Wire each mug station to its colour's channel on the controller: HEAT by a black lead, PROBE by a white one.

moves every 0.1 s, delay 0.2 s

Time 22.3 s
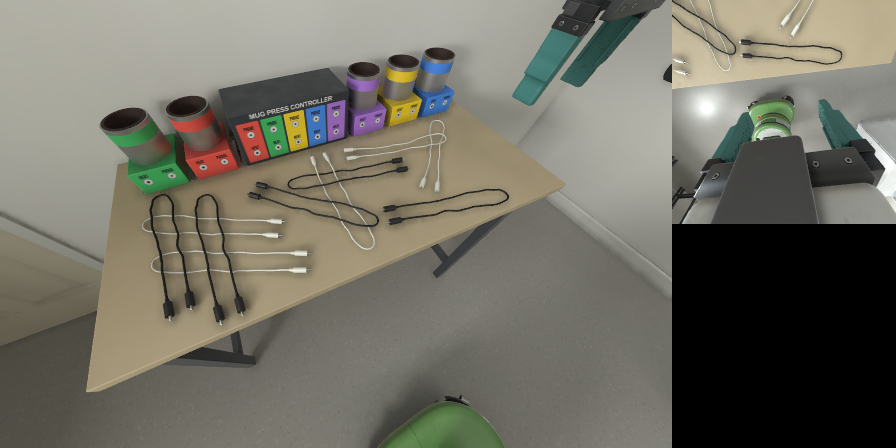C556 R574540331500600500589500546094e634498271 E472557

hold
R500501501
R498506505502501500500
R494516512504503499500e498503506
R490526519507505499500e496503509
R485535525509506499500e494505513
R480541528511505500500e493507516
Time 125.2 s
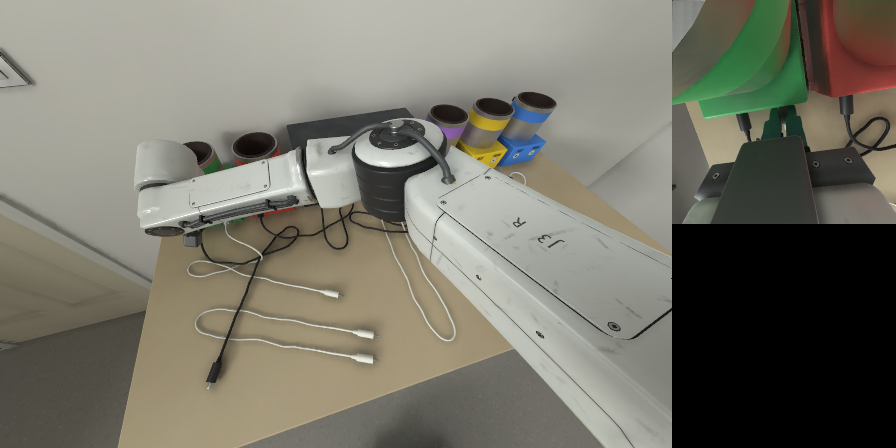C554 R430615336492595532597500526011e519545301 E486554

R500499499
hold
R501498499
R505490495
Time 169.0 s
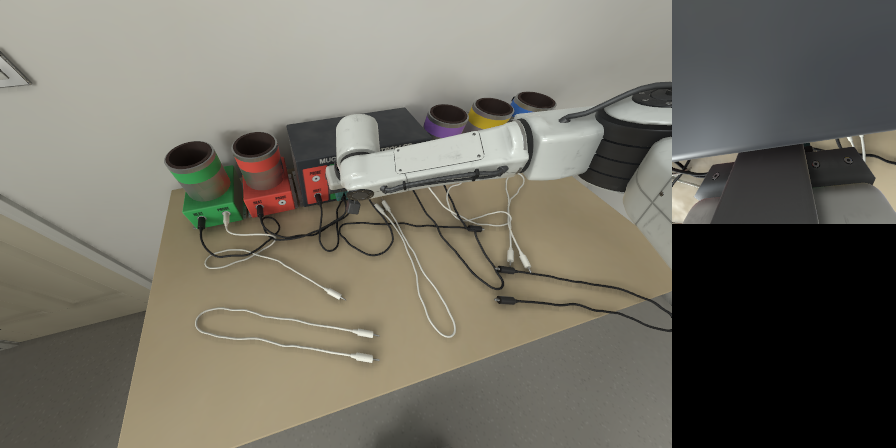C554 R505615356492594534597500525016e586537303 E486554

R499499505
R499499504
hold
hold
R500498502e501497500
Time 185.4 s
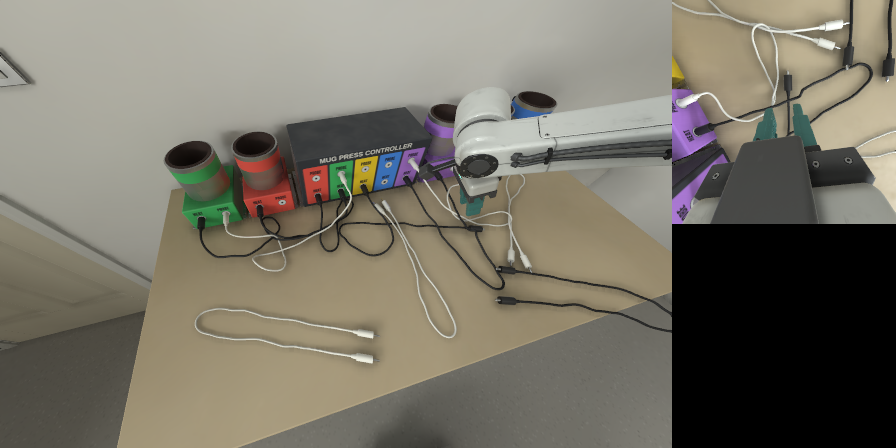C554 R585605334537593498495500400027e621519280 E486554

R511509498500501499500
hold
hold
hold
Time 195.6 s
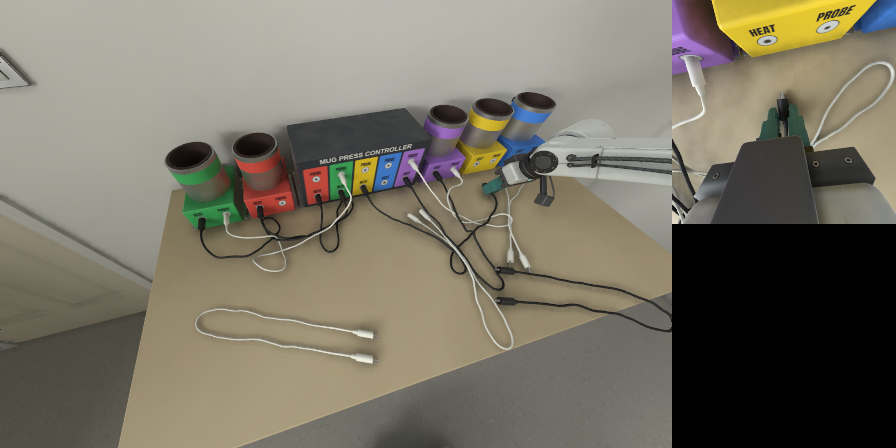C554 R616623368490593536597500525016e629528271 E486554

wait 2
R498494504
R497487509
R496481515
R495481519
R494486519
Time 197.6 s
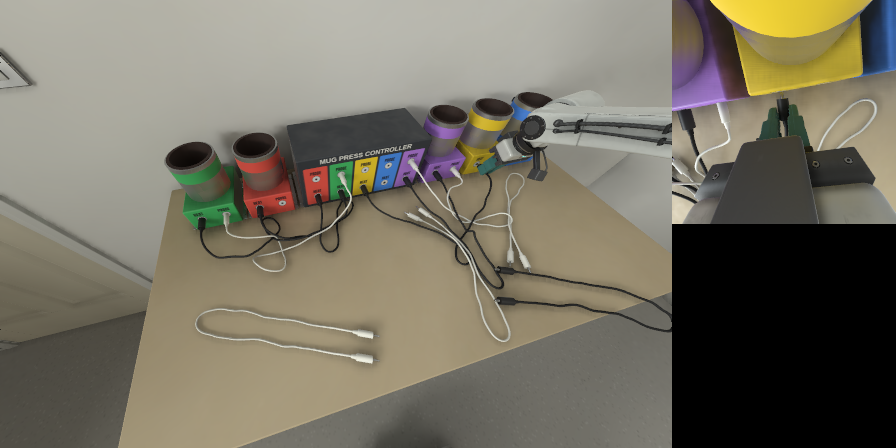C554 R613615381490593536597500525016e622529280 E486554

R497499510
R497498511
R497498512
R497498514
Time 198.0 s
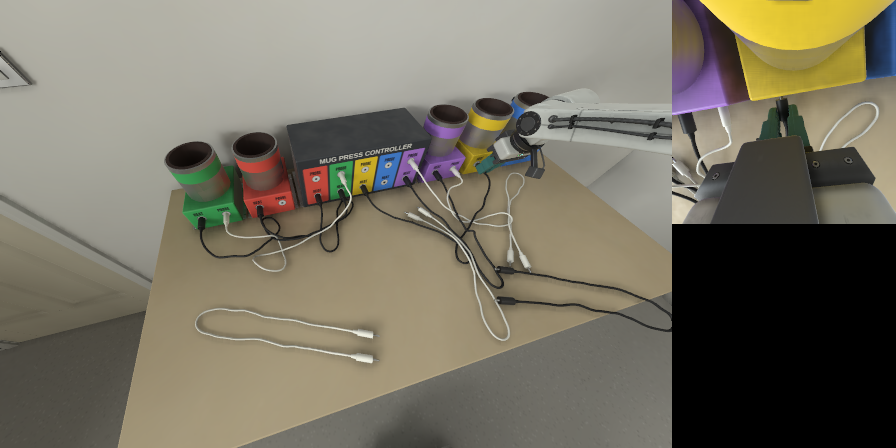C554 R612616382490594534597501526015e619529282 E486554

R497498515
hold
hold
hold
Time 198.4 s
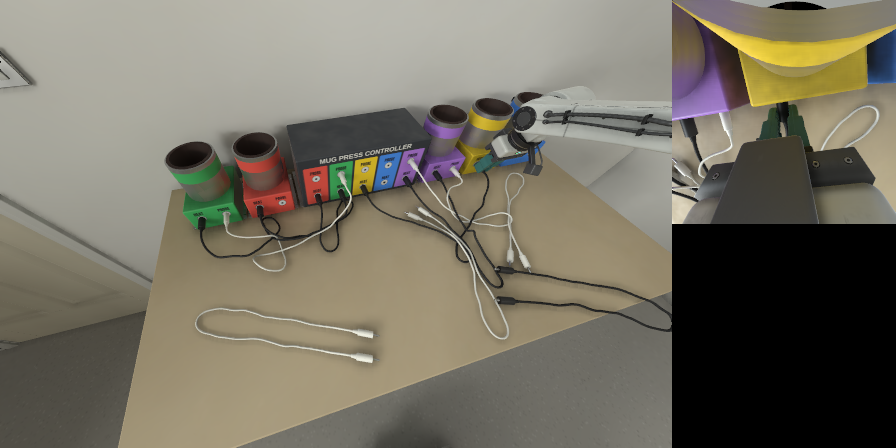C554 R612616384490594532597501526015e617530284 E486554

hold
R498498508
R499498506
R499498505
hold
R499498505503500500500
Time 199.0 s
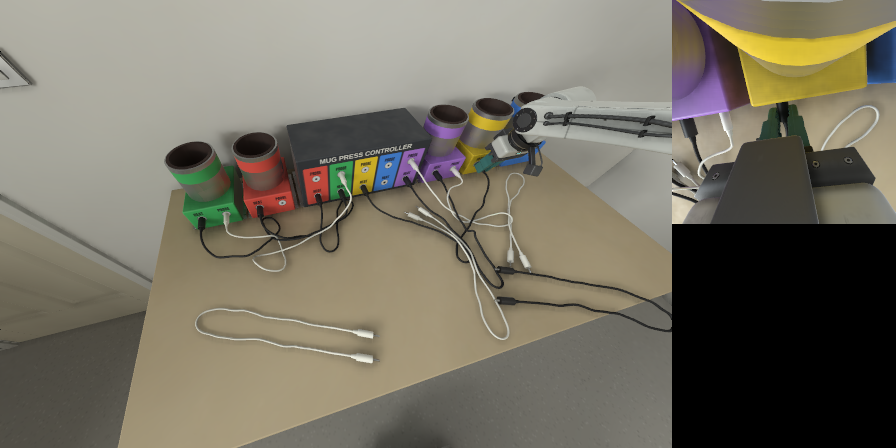C554 R612616383491594534597500525015e618530283 E486554

hold
hold
R498497510
R496497515
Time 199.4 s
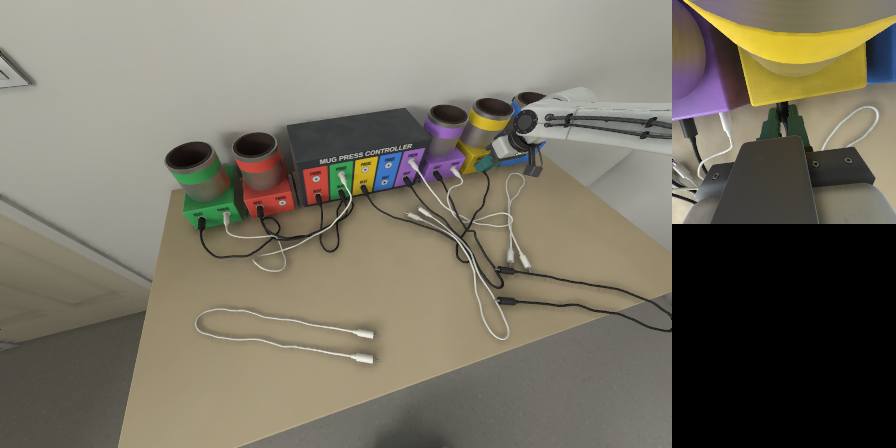C554 R612616383491593535597500525015e619530283 E486554

hold
hold
R497498513
R498498512
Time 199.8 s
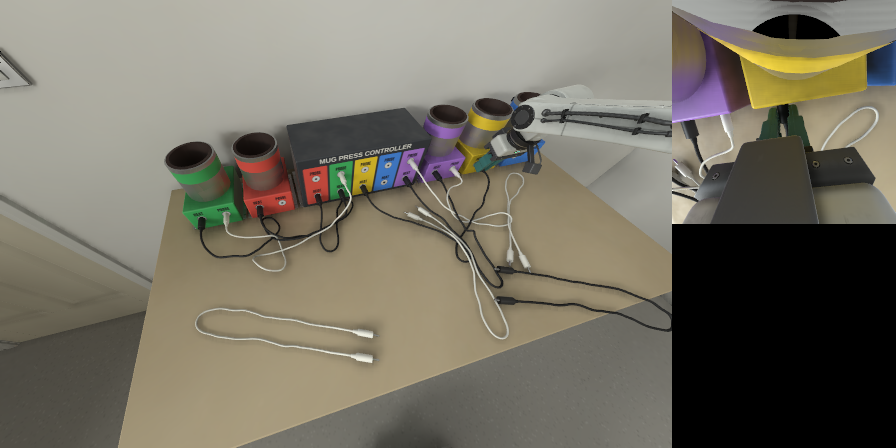C554 R612616384491594532597501526015e617531285 E486554

R499498508
R500498504
R500498503
hold
hold
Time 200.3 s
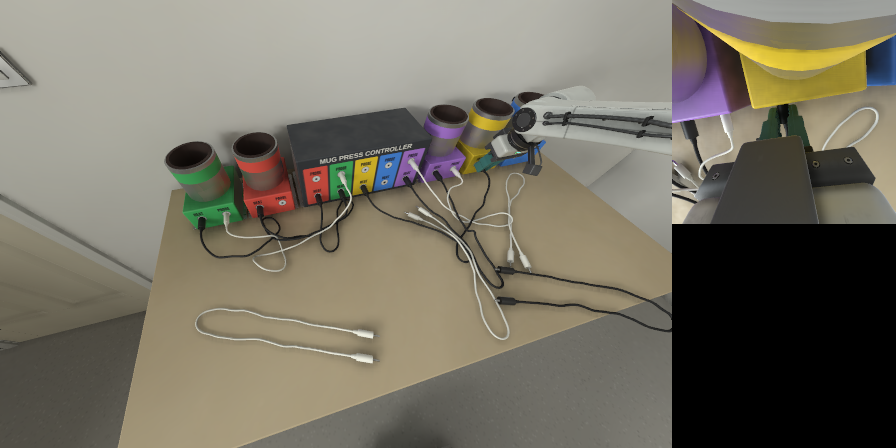C554 R612615384491593535597500525015e618530283 E486554

R500498502
R500498500502500500512e502496499
hold
hold
hold
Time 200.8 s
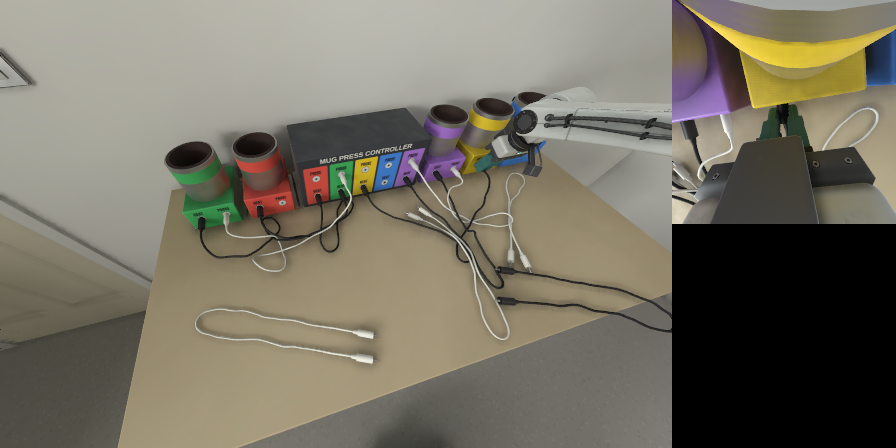C554 R612615384491593536597500525015e619529282 E486554

hold
hold
R500498498
R501491493
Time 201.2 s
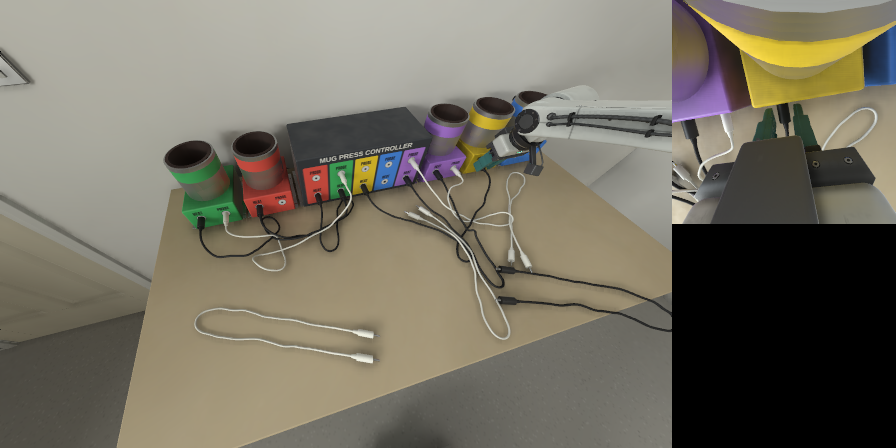C554 R612614384491593536597500525027e619528282 E486554

R501481486
R497473474500499500500
R491471462499497500496e521463471
R482476452498492500500e519462469
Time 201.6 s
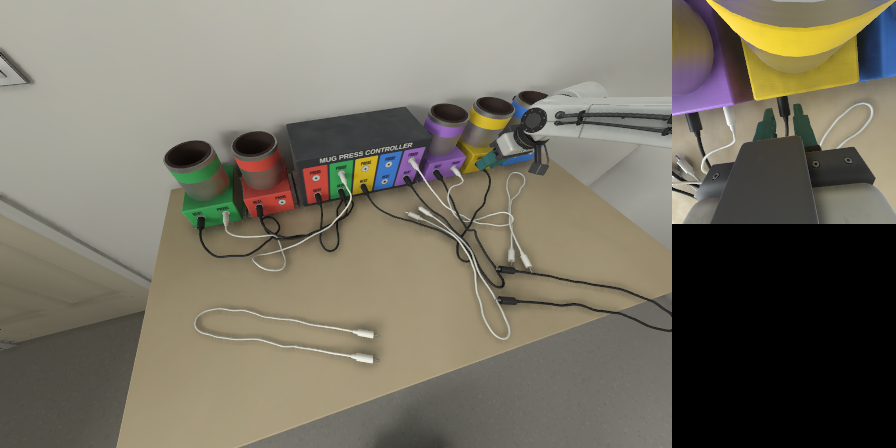C554 R611608378491593537597500526027e624522277 E486554

R472484449497488499500e515468471
R461491453496484499500e508477481
R451494461496482499500e501481491
R444498470496481499500e494488504
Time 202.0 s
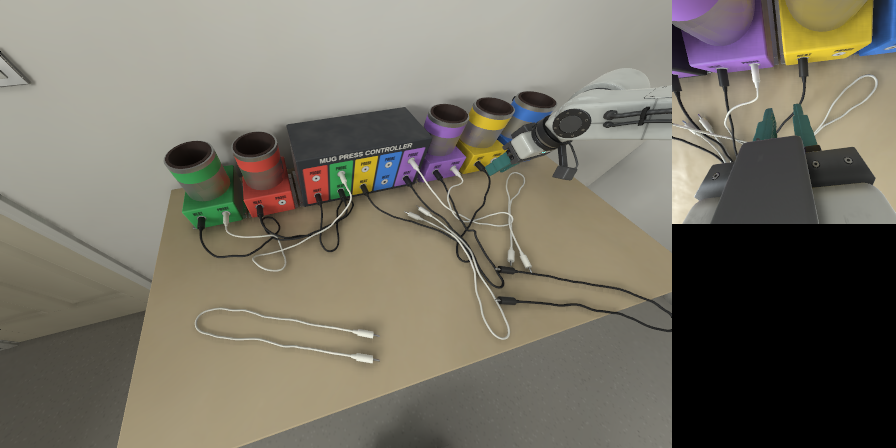C554 R603601361488594533593499537023e630508265 E486554

R440500477496482498500e489491512
R439503482496482498500e484495520
R440506483497483498500e482500523
R445512485498486498500e483505523
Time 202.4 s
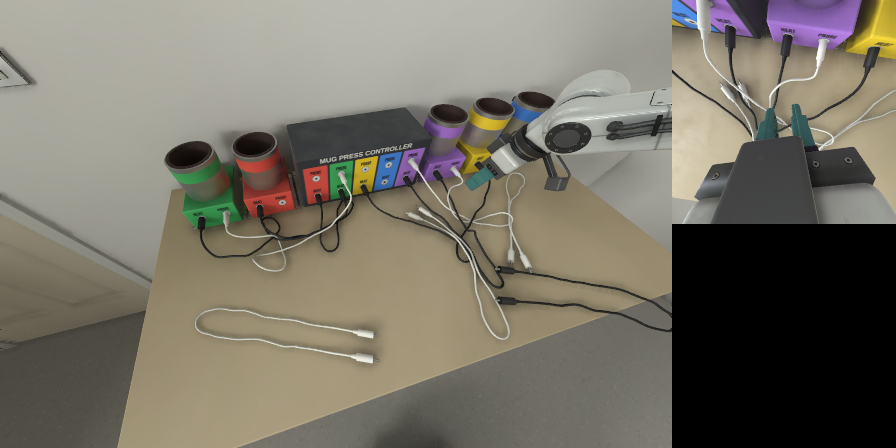C554 R580600349483595524580499560023e626504269 E486554

R452516487498490499500e485511522
R466518491e488512518
R480516494499498500500
R491510497
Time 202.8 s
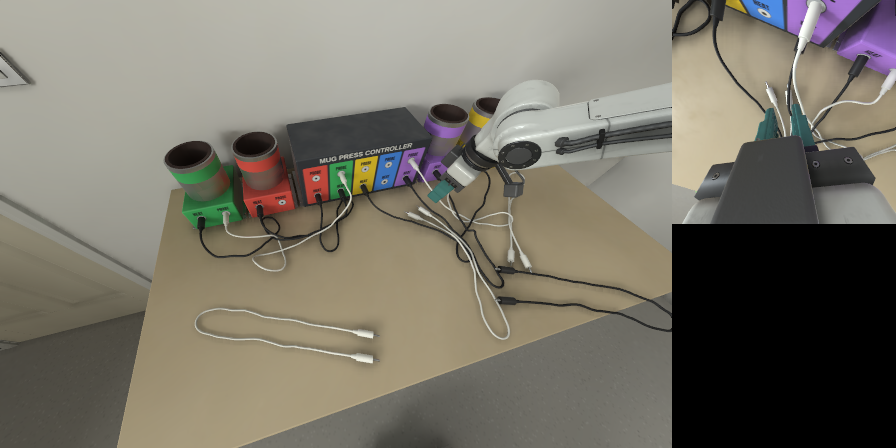C554 R558605344481597518568500573023e620507278 E486554

hold
hold
hold
R500506501502497502500
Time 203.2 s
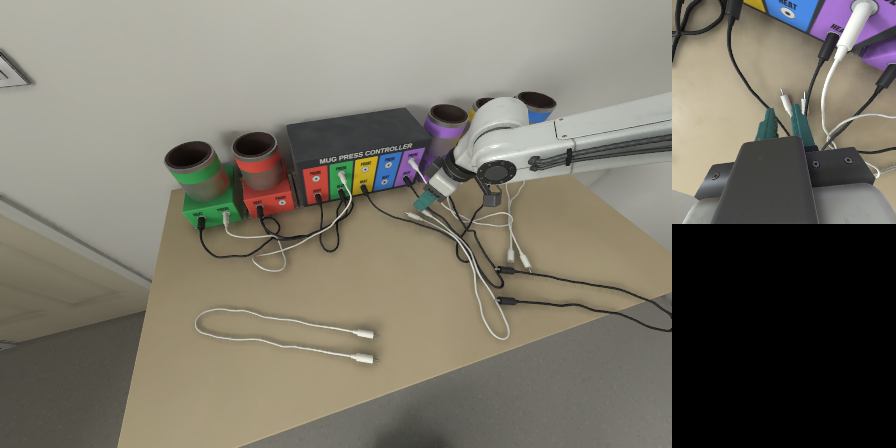C554 R555609343481597517567500574023e619509280 E486554

R501514502504493504500
R501520502505490506500
R500521501506488507500
R500521501504491505500
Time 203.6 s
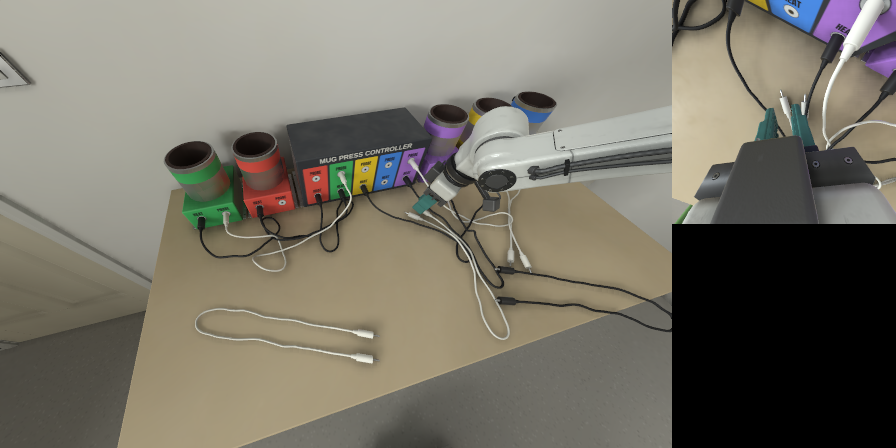C554 R555614343475595519561500580023e621515278 E486554

R500519500502496503500
R500514500e499510502
R501510500
R500505500
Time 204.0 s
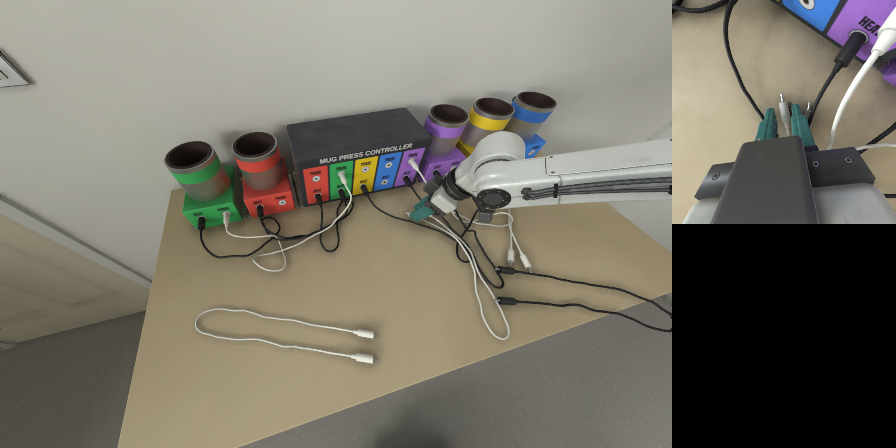C554 R555622344468592521554500584023e623522277 E486554

hold
hold
R500499500500500500477
hold
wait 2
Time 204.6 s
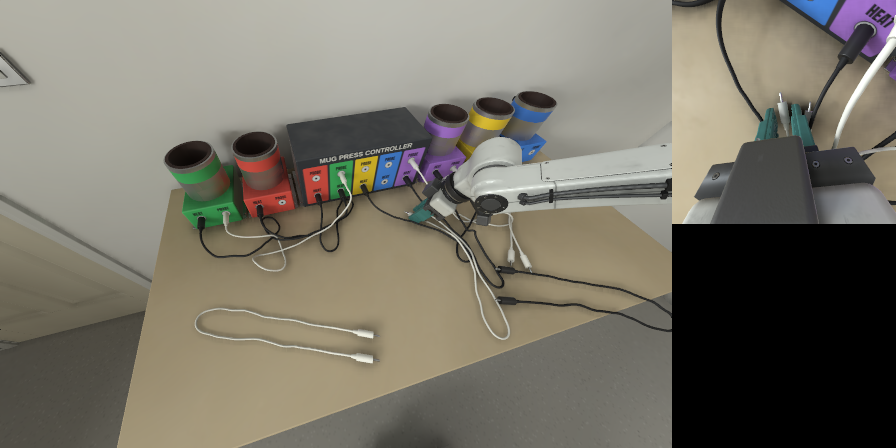C554 R555623344468592521554500584023e623523278 E486554

hold
hold
hold
hold
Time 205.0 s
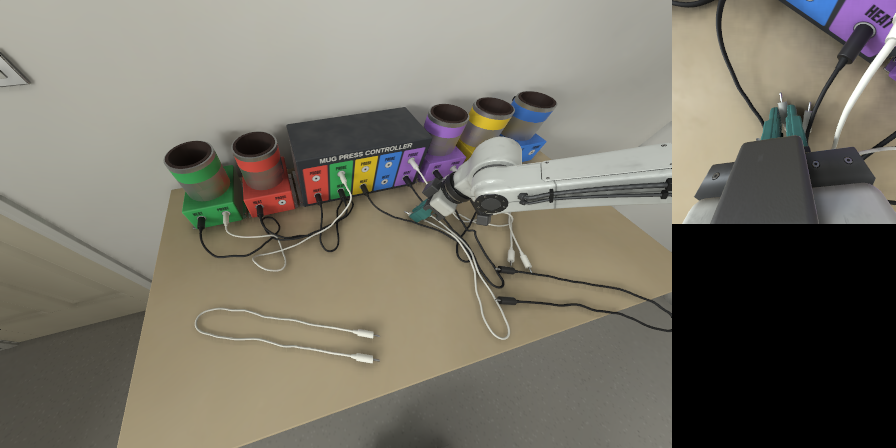C554 R555623344468592521554500584011e623523278 E486554

R499487499
R496474499500502500500
R490461499499509499500
R482455499499518499500e494473501
R473455498499525499500e489475506
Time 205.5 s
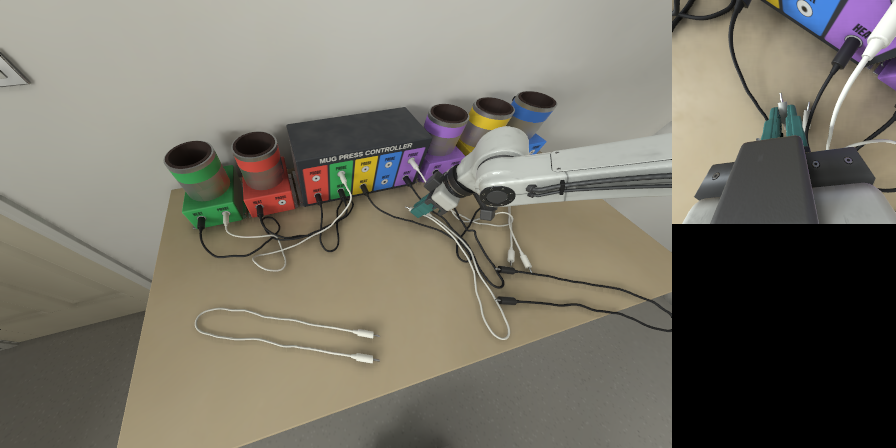C554 R552611343471593523561500579011e623517277 E486554

R466461498499530499500
R459470498498532499500
R455478500498531499500
R456492512499526500500e460504534
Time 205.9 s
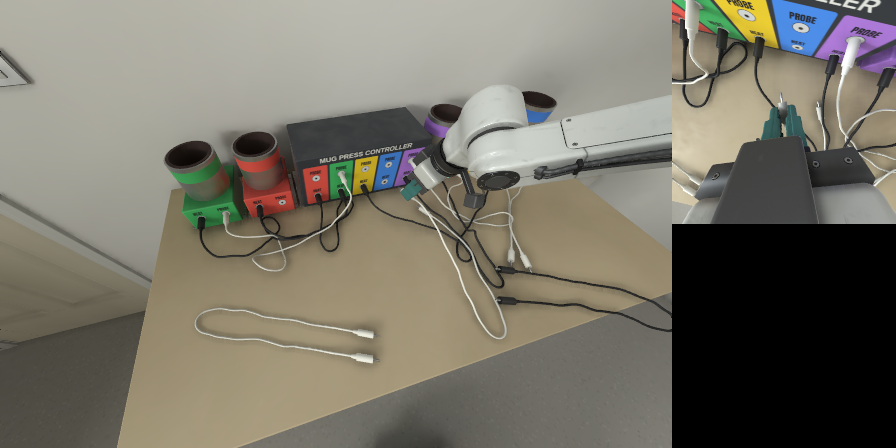C554 R539597343482594530586500552011e617510282 E486554

R462505524499519500500e458510533
R474511527500510500500e468513524
R486510523
R496505514
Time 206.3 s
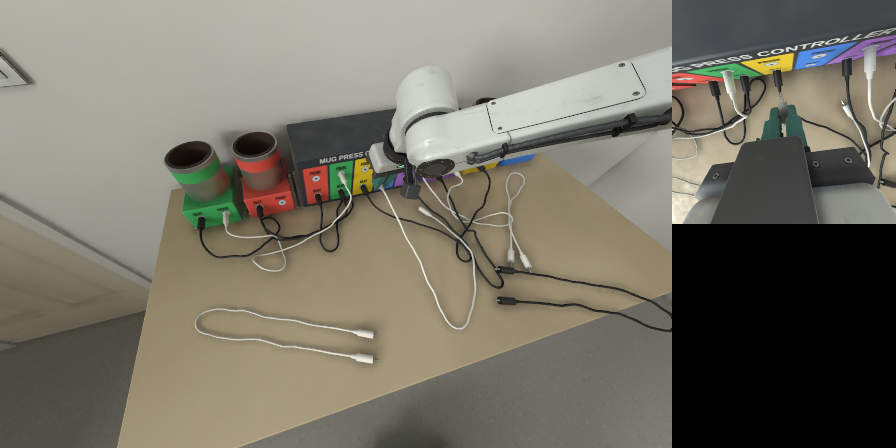C554 R524597351492594532597500526012e601513295 E486554

R499502505
R500500500500500500500
hold
hold
hold
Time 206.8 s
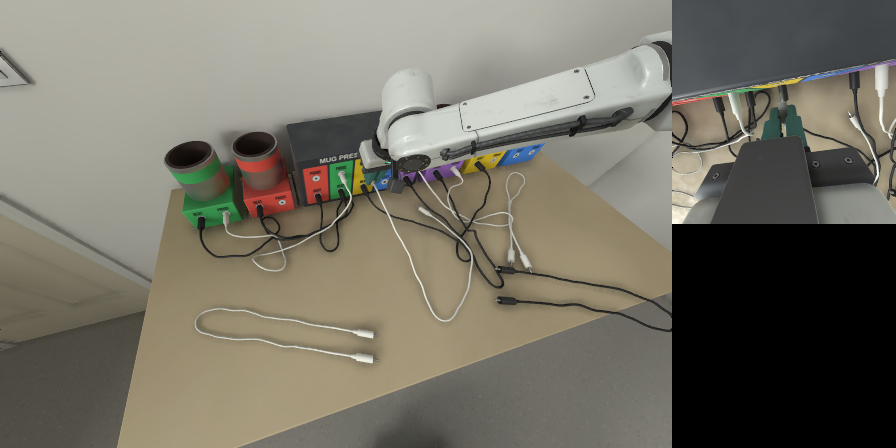C554 R523599354492594533597500526011e599515296 E486554

R499499503
R498499506501500501500
R498500507
R499500506
R499499505
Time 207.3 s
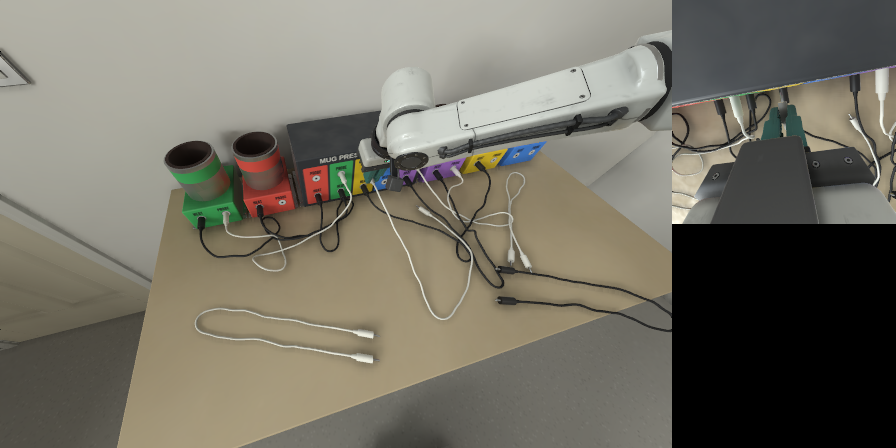C554 R522599356491594533597500526011e599516297 E486554

R499499505
R498499507
R498499509
R498499510
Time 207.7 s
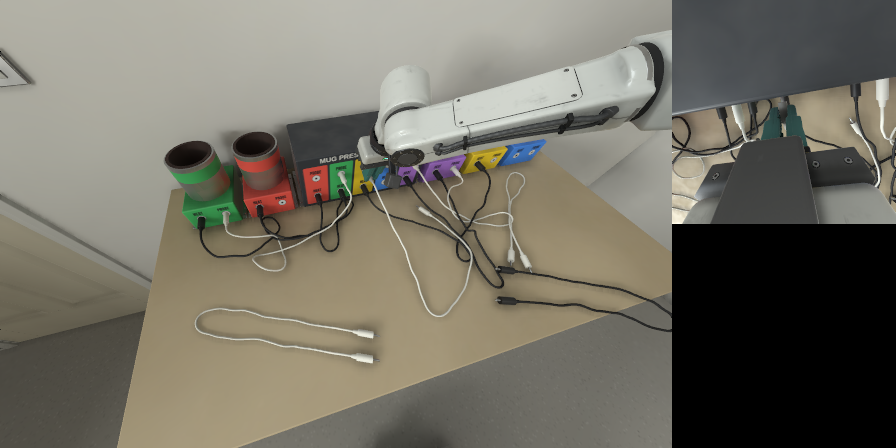C554 R522599358491594533597500526011e597516297 E486554

R498499510
R497499513
R497499514e492500504
R497498512
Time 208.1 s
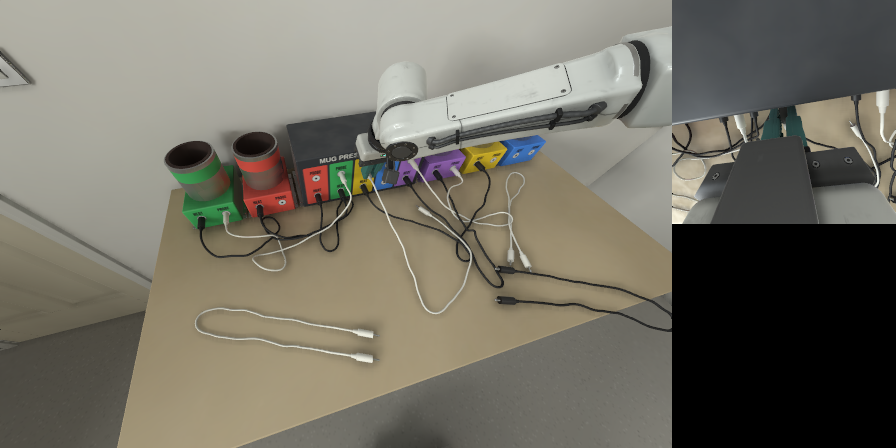C554 R521599361491595531597500526012e595517299 E486554

hold
hold
hold
R499499508
R499499505
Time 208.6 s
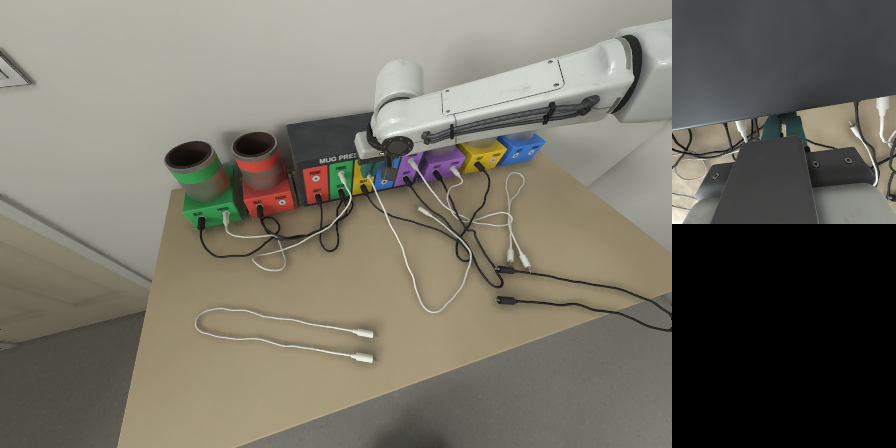C554 R521599361492595530597500526011e594516299 E486554

R499499504
hold
hold
R500499502
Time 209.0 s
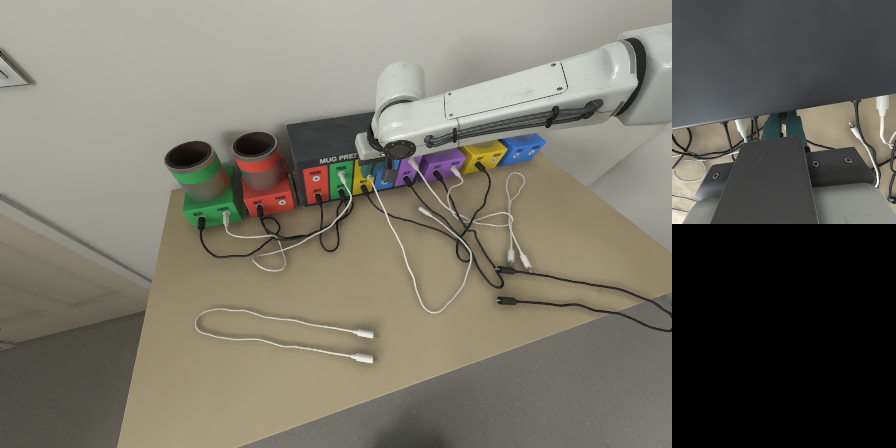C554 R521599361491594532597500526011e595516299 E486554

R500499500502500500512
hold
R500499499
hold
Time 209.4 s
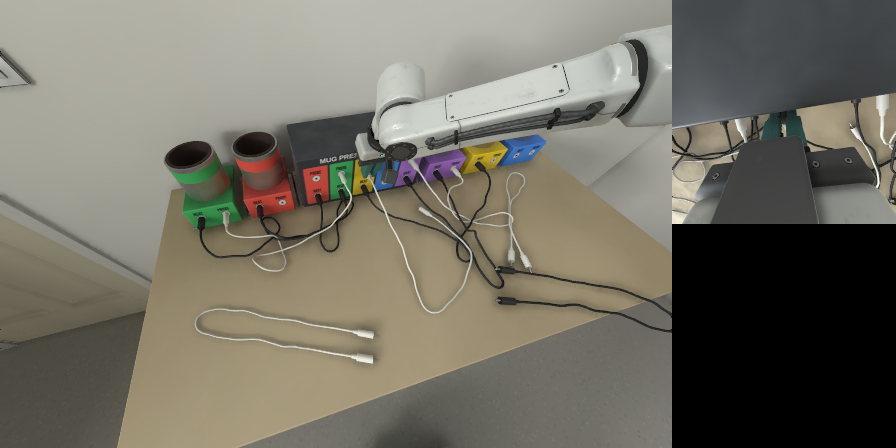C554 R521599361492594533597500526011e596516298 E486554

hold
hold
R501498499
R504491494
R508483487
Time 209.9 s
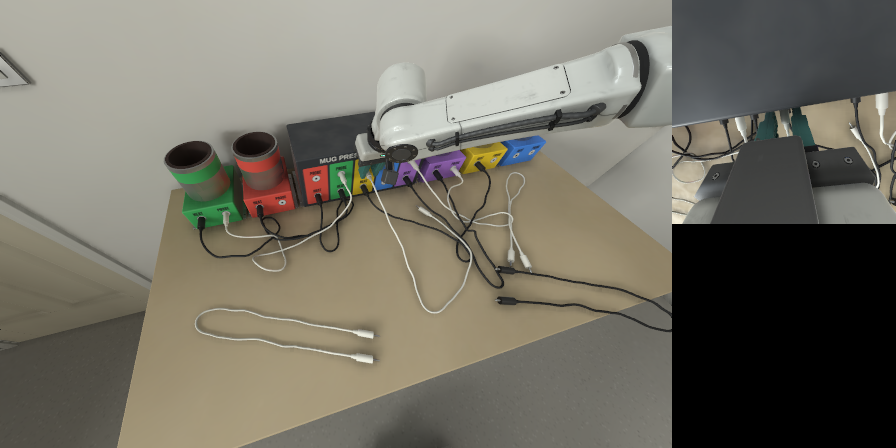C554 R521599360491594534597500526023e596516298 E486554

R519482478500498501500e524482483
R532487471500495501500e536484474
R543500469501489500500e544491467
R547512472501484500500e546500463
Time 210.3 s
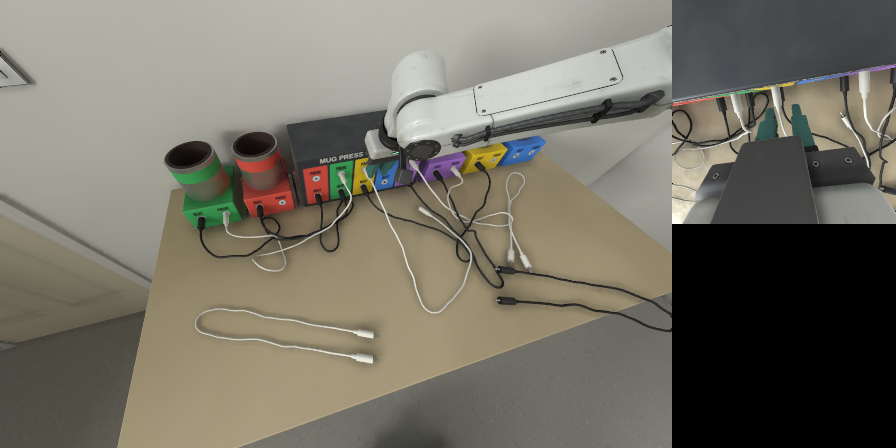C554 R529593352490594534596500529023e605510291 E486554

R551520481501481500500e542504463
R551523491501480501500e536505465
R547524503501482501500e523506476
R541523511500486501500
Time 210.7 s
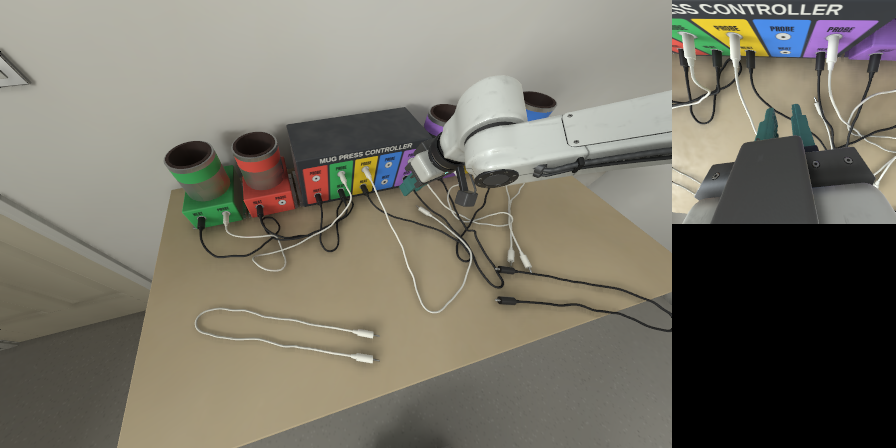C554 R549599344481593532585500552023e623511276 E486554

R529521511500492500500
R518518507500496500500
R508511503
hold
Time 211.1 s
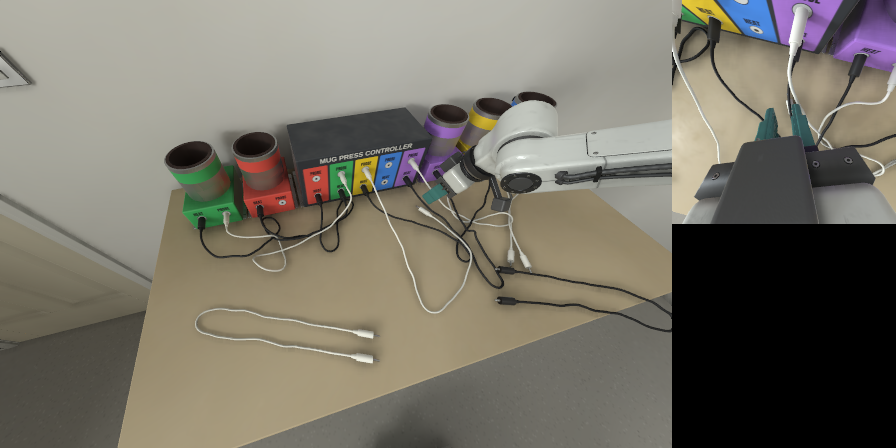C554 R562608347476593529577500563023e627515272 E486554

hold
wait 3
R499499500
hold
hold
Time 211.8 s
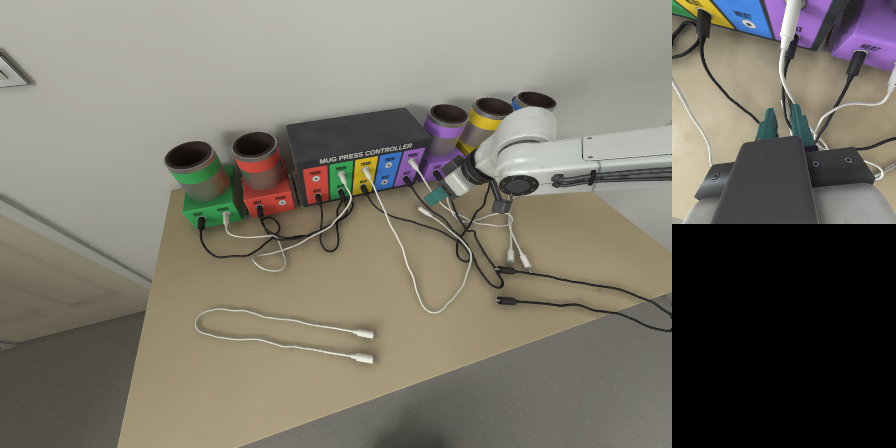C554 R563609348476593529577500564023e627515272 E486554

R500500500
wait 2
R495502495500498500500
R489505489500497500500
R487509487500496500500
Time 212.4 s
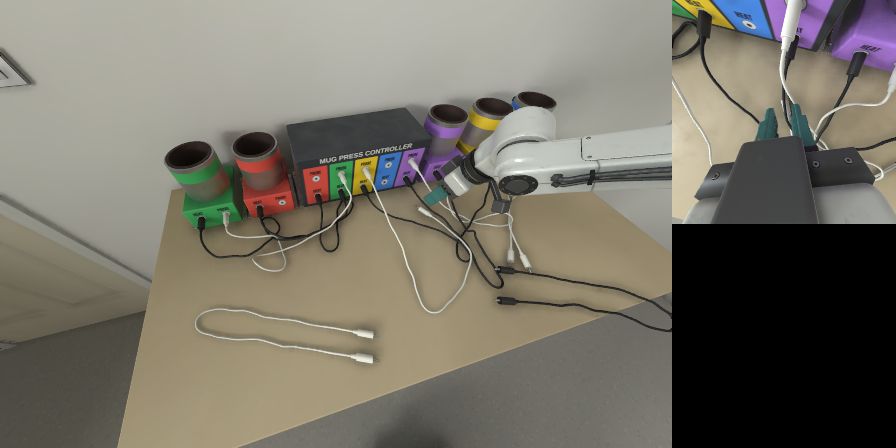C554 R562610347476593529577500564023e626516272 E486554

R488512488500497500500
R492517492500498500500e498513504
R496519497
R502515502
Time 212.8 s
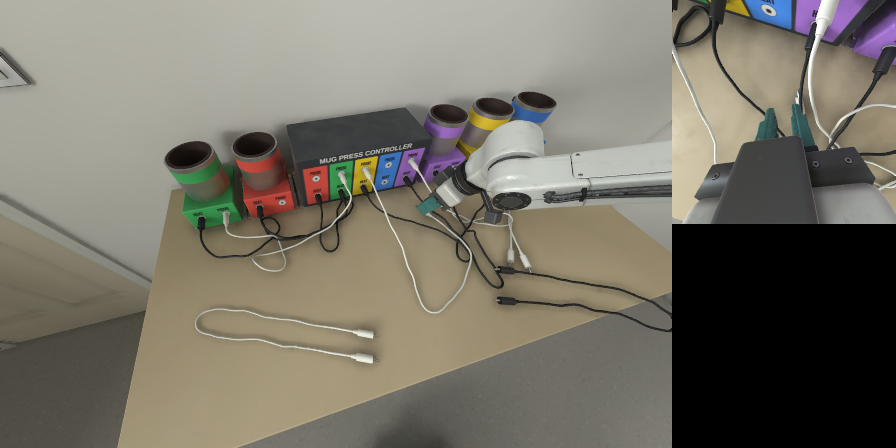C554 R557615342475593527574500567023e627520273 E486554

R505508505
R509504508
R511502510
R511501510
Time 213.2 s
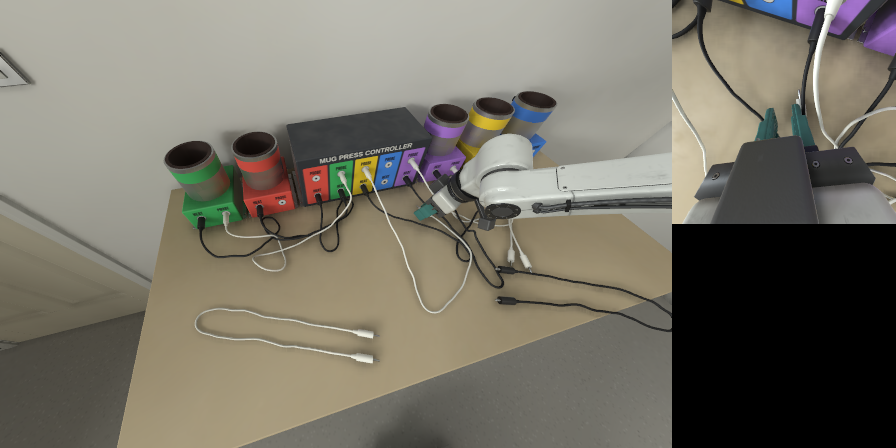C554 R559619344474593528574500568023e626523274 E486554

R510501509
R506504505
R502508502
R500508500
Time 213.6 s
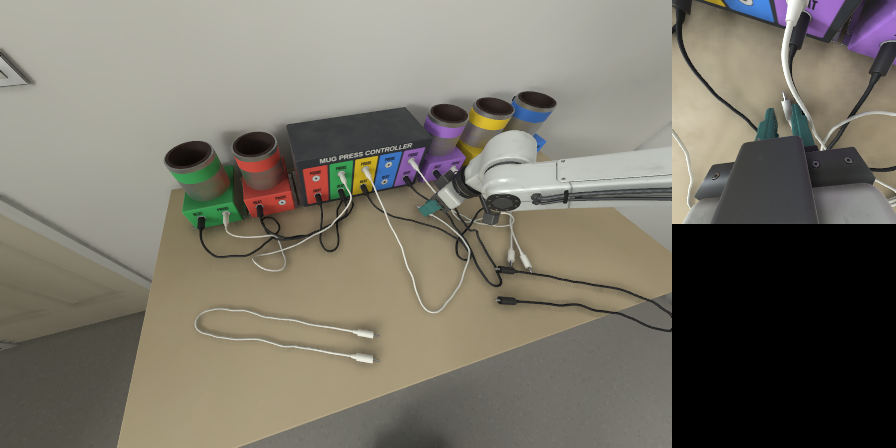C554 R563620348474593528574500568023e626523274 E486554

R501506500
hold
hold
R500500500
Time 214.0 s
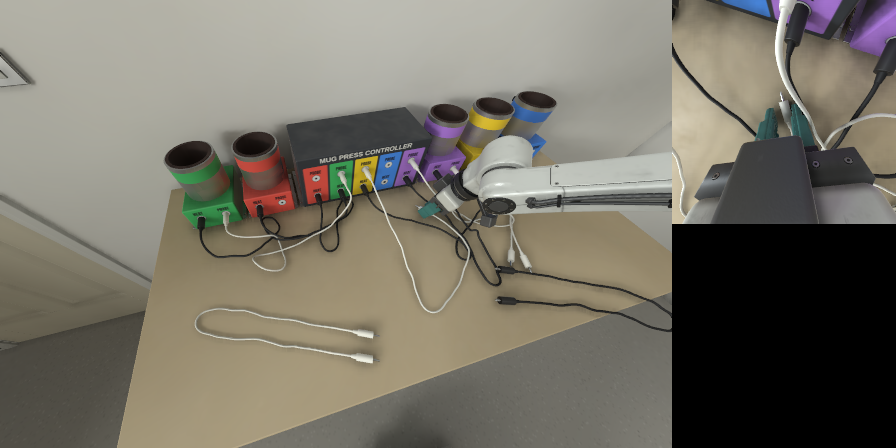C554 R563623348474593527574500568023e626525274 E486554

R500500500500500500477
hold
hold
hold
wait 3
